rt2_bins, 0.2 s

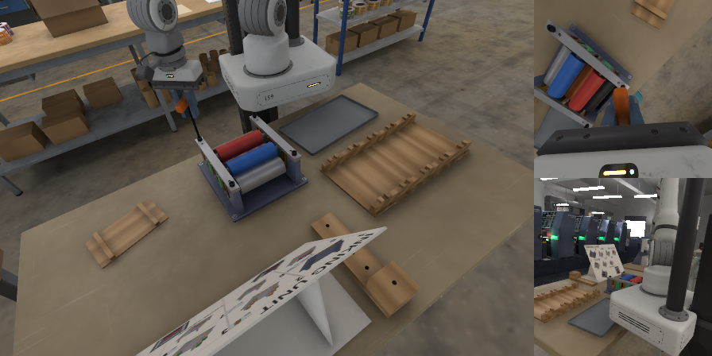R 278 -285 195, -1 0 -100, -54 -84 0, 17. Base. Camera 893 -272 552, -66 17 -73, 35 93 -9

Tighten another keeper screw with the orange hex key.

0 128 128 128 128 128 43 255 128 128 128
